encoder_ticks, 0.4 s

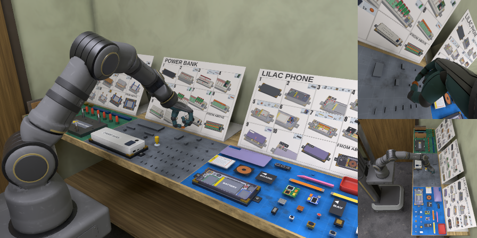R joints 26 34 38 94 -68 46 83, 589 -22 77, 1 0 -100, 81 -58 1, 4, tips 15 26 90, 15 49 92, 5 36 57. Torso joints 489. Base. Camera -184 -594 494, 74 57 -37, 60 -80 -2
2340,2439,2486,3113,1279,2575,2989,4,15,26,90,15,49,92,5,36,57,489,0,0,2048

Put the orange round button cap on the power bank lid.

2259,2306,2554,3323,1284,2627,3207,0,16,31,88,16,45,90,5,37,55,489,0,0,2048
